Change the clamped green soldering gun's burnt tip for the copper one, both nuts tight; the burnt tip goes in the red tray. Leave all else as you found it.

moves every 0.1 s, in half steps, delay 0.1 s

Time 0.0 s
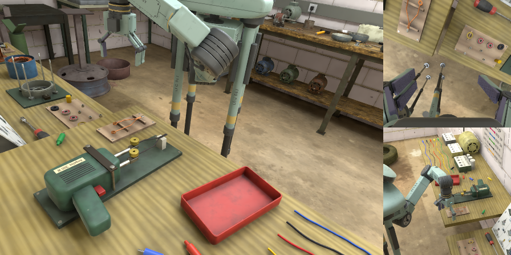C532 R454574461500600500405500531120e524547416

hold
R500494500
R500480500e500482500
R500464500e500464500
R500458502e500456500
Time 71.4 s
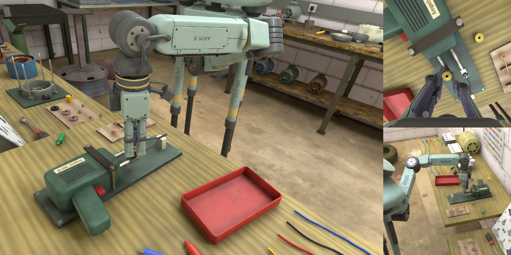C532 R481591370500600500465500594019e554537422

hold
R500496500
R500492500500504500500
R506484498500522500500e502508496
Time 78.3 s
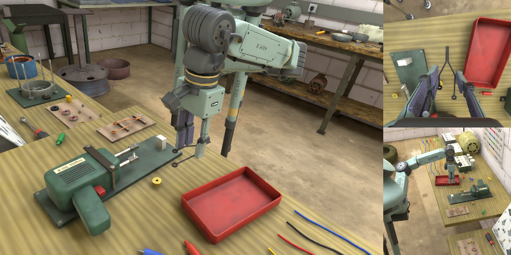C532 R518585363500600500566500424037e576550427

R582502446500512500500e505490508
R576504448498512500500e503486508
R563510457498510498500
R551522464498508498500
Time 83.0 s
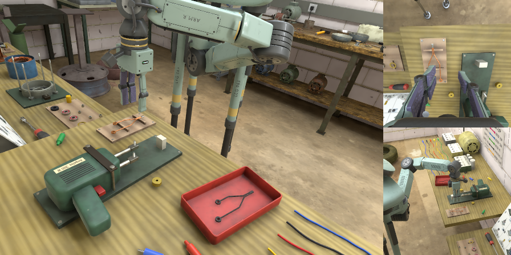C532 R471585412500600499574499432048e559541422

R470550526e481518483
R487544513500498502500e493516490
R496534504
R500518498
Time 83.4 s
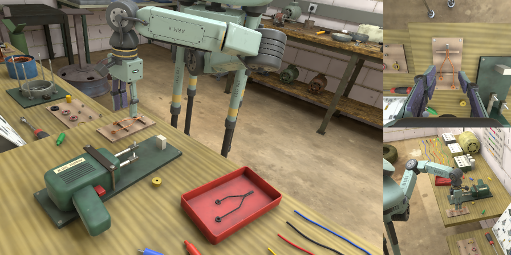C532 R467594416500600500575500434048e557544419

hold
R500500500
hold
R500502500
R502516500
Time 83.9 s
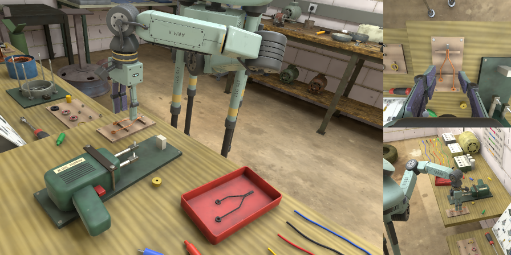C532 R467595416500600500575500434048e557545419

R502530502
R500532502
R500526500
R500512500
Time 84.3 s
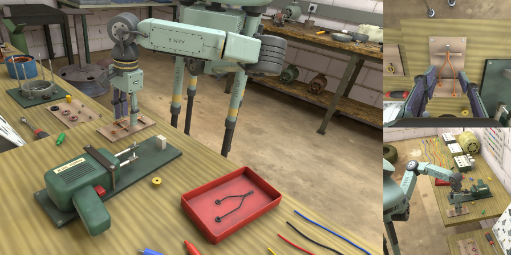C532 R467601416500600500575500434048e557547418

hold
hold
R500500500500500498483
hold
hold
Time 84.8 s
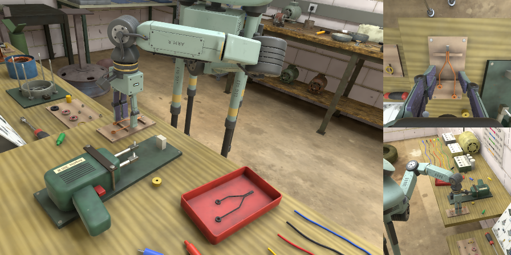C532 R467601416500600500575499434047e557547418

hold
hold
hold
hold
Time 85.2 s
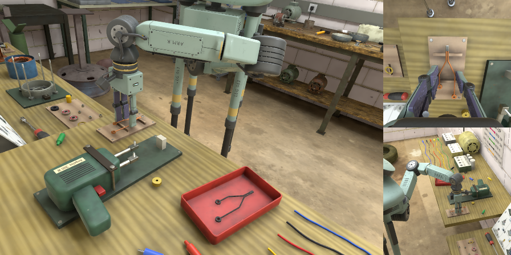C532 R467601416500600500575499434037e557547418

hold
hold
hold
R500488500
R502472500
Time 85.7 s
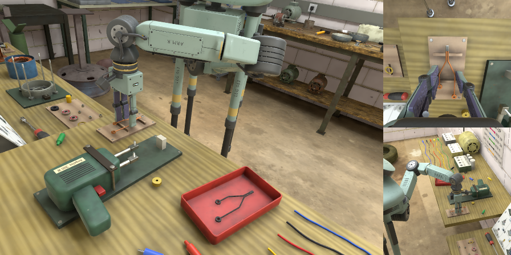C532 R467601416501600500575499434037e557546418

R504448496
R507434487
R523438462
R541452437
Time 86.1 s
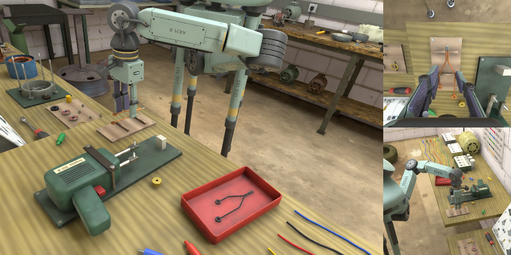C532 R468590414500600500575499434037e558542420

R554474420
R558492413
R554502418
R547506428
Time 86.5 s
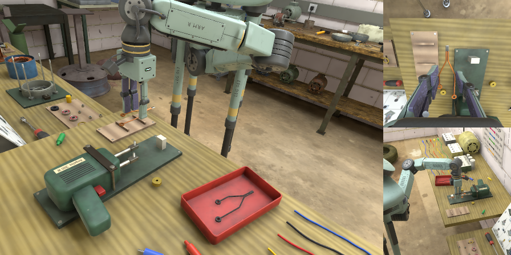C532 R480585396500600501575500434037e564545422

R538512441
R529520456
R516524475
R505522490
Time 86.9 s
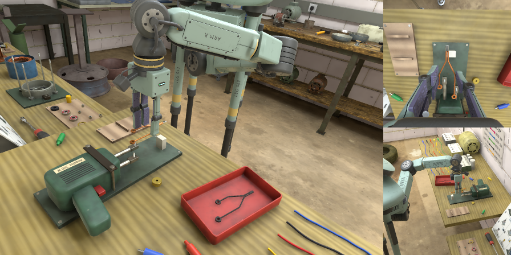C532 R488588385500600500575500434037e567548422

R502514498500500500500
hold
hold
hold
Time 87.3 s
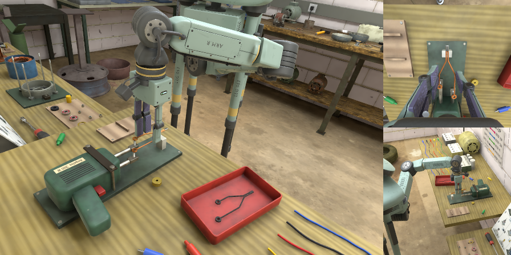C532 R488590384500600500575500434037e567549422

R498504500
R498508500
R498508500
R500506500
R500508500
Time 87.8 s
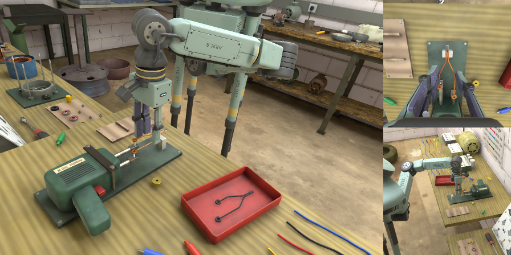C532 R488592384500600500575500434037e567550422

R500512500
R500512500
R500508500
R500506500
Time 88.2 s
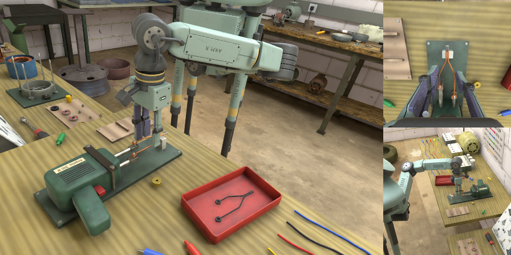C532 R488594384500600500575500434037e568551422

R500506500
hold
hold
hold
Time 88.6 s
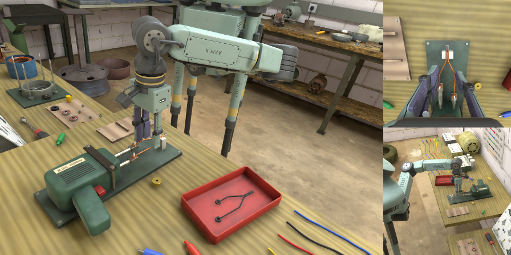C532 R488595384500600500575500434037e568551421

R500500500500500500510
R500500500500500500508
hold
hold
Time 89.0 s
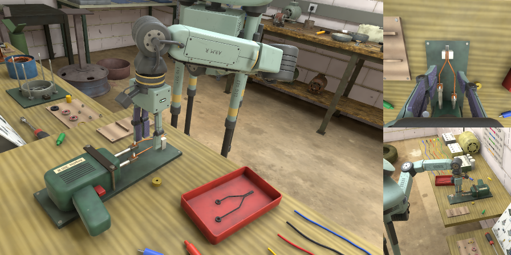C532 R488595384500600500575500434045e568551421

hold
hold
R500482500
R502464496
R510458471
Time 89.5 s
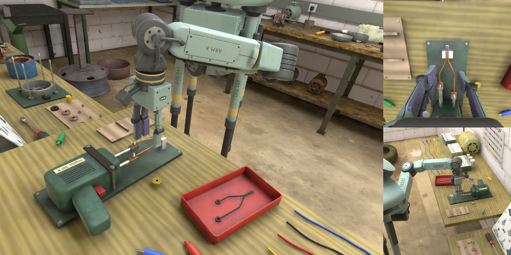C532 R488591384500600500575500434045e567549422

R518464444500500500486
R526480422
R530498415
R528516420
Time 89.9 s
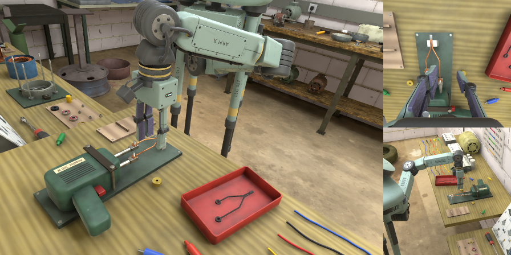C532 R493586368500600501575500434034e563549420

R521532436
R511544463
R505548486
R502542496
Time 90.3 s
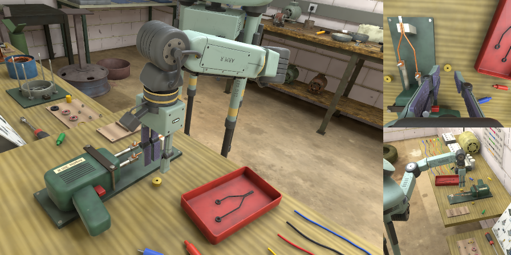C532 R496595359500600501575500434031e562553418

R500532498
R498518500
hold
hold
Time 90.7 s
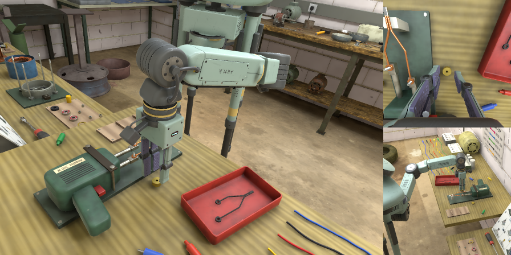C532 R496599359500600500575500434031e562555417

R500512500500500500497e504514500
R500526500
R502528500
R500520500
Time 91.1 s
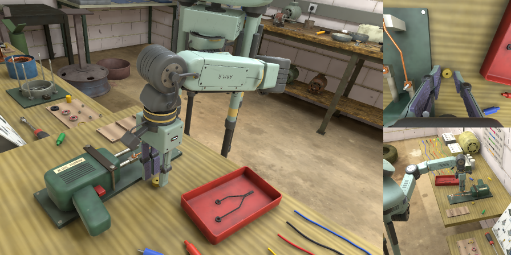C532 R496603359500600500575500434028e563558417

R500510502
R500504500
R500500500
R500500500500500500484
hold
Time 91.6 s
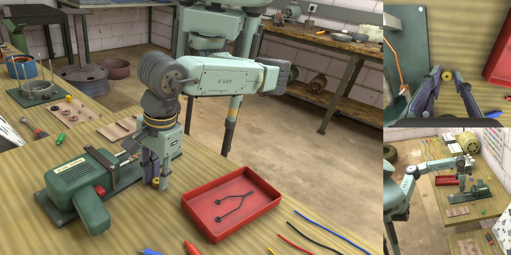C532 R496605359500600500575500434028e563559417

hold
hold
hold
hold
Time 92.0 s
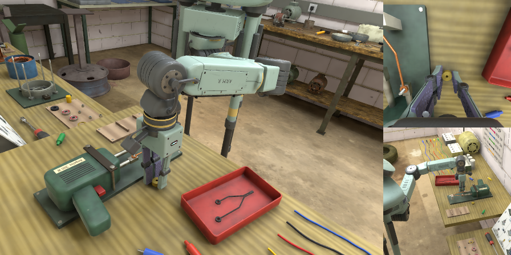C532 R496605359500600500575500434020e563559417

hold
hold
hold
hold
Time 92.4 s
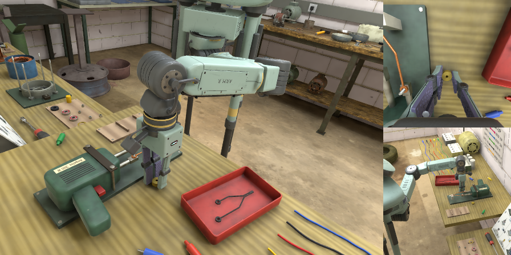C532 R496605359500600500575500434019e563559417

R500484500500488500500
R500466500500474500500
R500458500500444500500
R500456500500416500500
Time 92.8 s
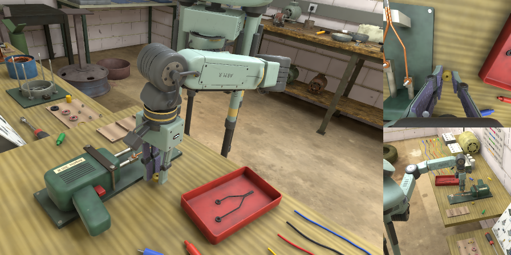C532 R496599359500600500588500453019e562555418

R498456502500402500500
R494458504500402500500
R488460507500402500500
R481466512500402500500
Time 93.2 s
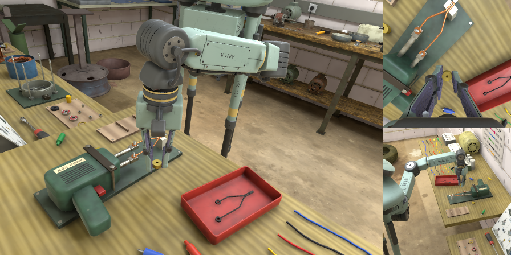C532 R495589360500600500597500525019e560547419

R473476518500400500500
R468488523500400500500
R466498525500402500500e488478505
R464502525500402500500e490500495
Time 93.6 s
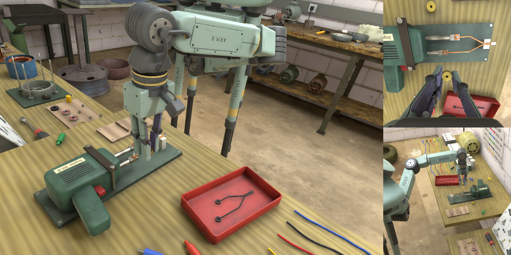C532 R488586365500600500553500585019e557540421

R466506523500404500500e489504493
R467510521500406502500
R477512516500422502500
R491514509502446500500
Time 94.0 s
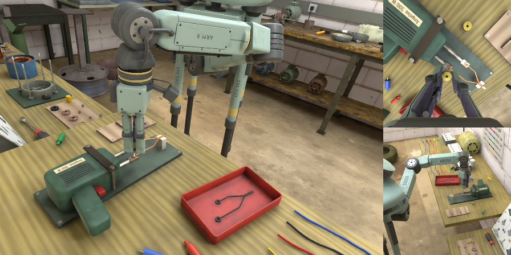C532 R481588369500600499489501599019e555539421

R498510502502470500500
R498504500
hold
hold
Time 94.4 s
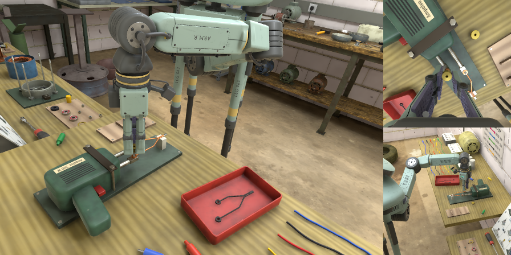C532 R481590370500600500476500597019e555538421

R500504500500486500500
R500506500498474500500
R500506500498482500500
R500508500500494500500
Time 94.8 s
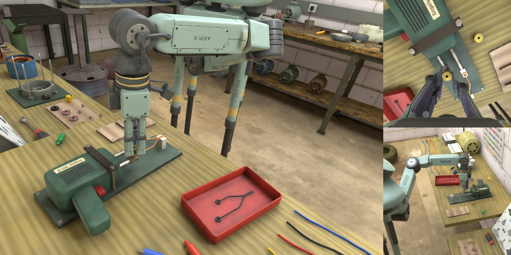C532 R481591370500600499465501594019e555538421

R500512500
R500512500
hold
hold
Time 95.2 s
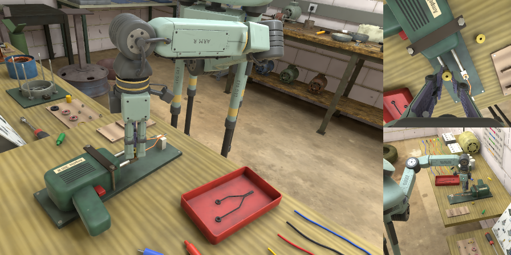C532 R481592370500600500464500593019e555538421

R500504500500536500500
R502504500500576500500
R502504500500600500500
R502504500500612500500
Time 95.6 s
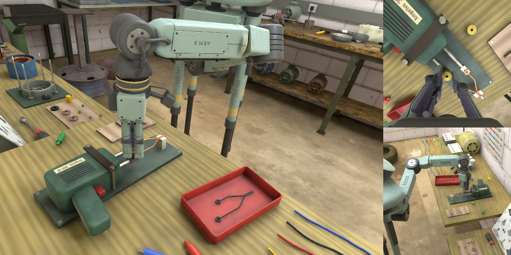C532 R481592370500600500511500599019e556542420

R502502500500618500500e505536486
R502502500500620500500
R502502500500620500500
R502502500500618500500
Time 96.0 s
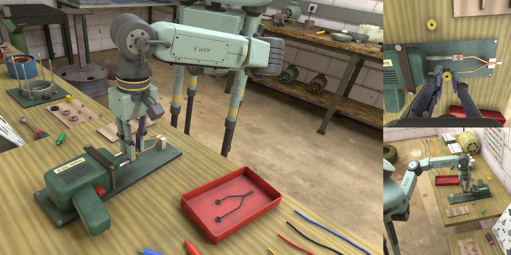C532 R481592370500600500584500554019e556548417

R502502500500618500500
R500502500498620500500
R500502500498622500500
R500502500500622500500e500502500
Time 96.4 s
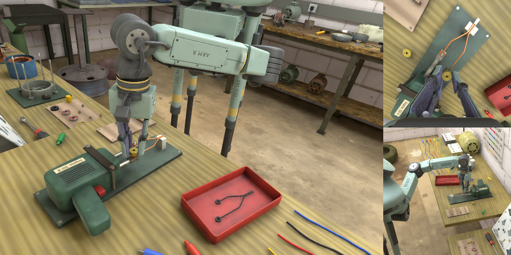C532 R481592370500600499595500470019e556553415

R500502500500622500500
R500502500500620500500
R500502500500620498500e498498500
R500502500500616498500e500490504
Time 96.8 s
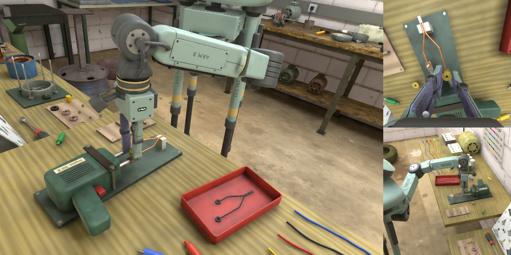C532 R481592370500600500534500406019e556553415

R500502500500616500500
R500502500500620500500e498506496
R500502500500618498500e500492502
R500502500500620500500
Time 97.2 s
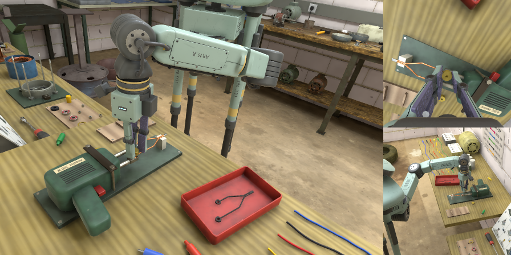C532 R481592369500600500448500414019e556553415

R500502502500618500500e500508498
R500502502500618500500e500490504
R500502502500618500500
R500502502500618498500
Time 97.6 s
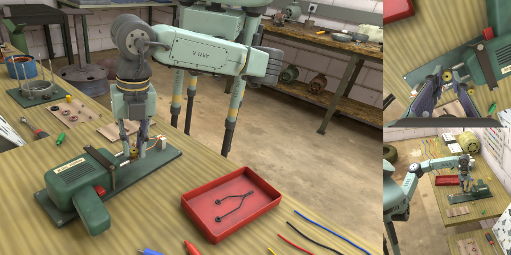C532 R481592370500600500401500486019e556553415

R500502502500620498500e500500500
R500502502500616500500e502490504
R502502502500606500500
R502502502500590500500
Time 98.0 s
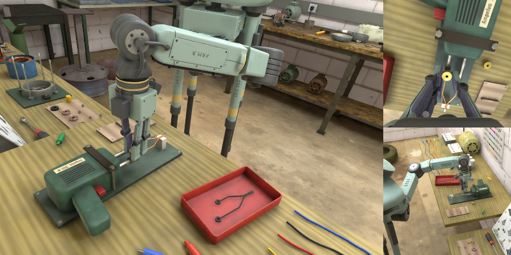C532 R481592370500600499425500566019e556553415

R500502500500552500500
hold
hold
hold
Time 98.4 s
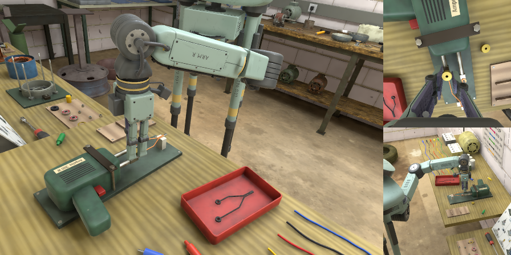C532 R481593370500600500442500581019e556554415

R502502500500500500510
R502502500500500500507
hold
hold
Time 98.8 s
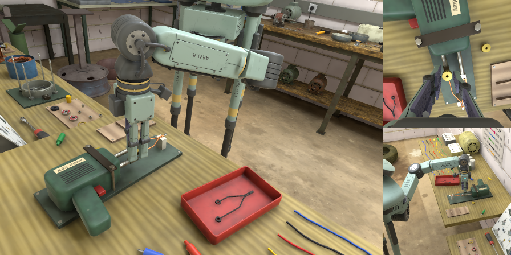C532 R481593370500600500442500582026e556555415

R498498500500480500500
R498500500500448500500
R500500500500420500500
R500500500500396500500
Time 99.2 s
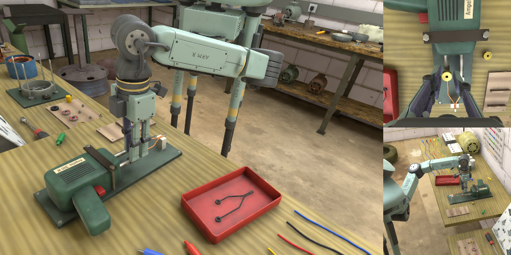C532 R481593370500600499417500556026e556553415

R500498500500386500500
R500498500500384500500
R500500500500384500500
R500500500500382502500
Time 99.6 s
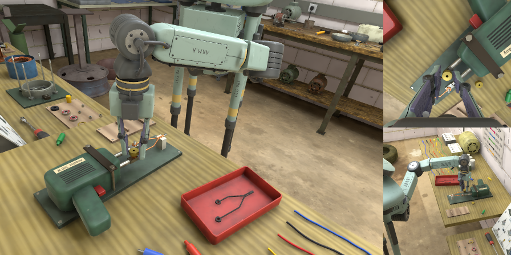C532 R481593370500600499404500472026e556548417

R500500500500384502500e499468512
R500500500500382500500
R500498500500382500500e498494502
R500500500500380500500
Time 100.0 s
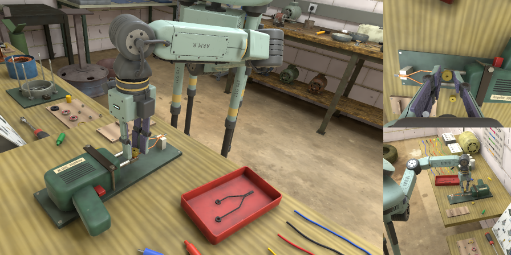C532 R481592370500600499462500408026e556543419

R502502498500382502500e502506498
R502498500500384502500e502504498
R502500500500380500500e500504498
R500500500500380500500e500504498
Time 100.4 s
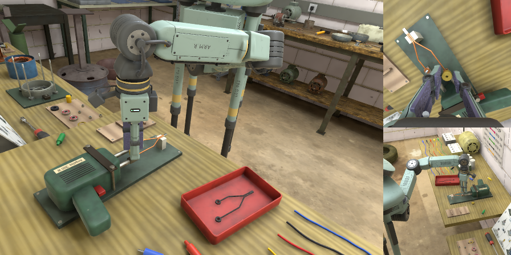C532 R481593369500600500548500412026e556543419

R500500500500382500500
R500500500500384500500e500498500
R500498502500382500500
R500500502500380500500e502504500
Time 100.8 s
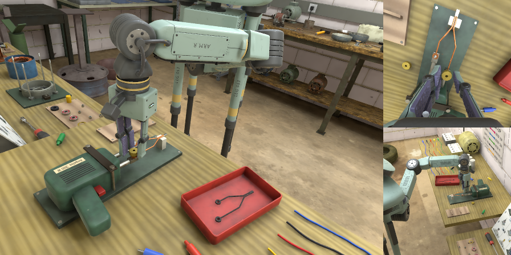C532 R481593370500600500598500482026e556542419

R500500500500382500500e500506498
R500502500500382500500e500502500
R500498500500382500500e500502500
R500498502500382500500
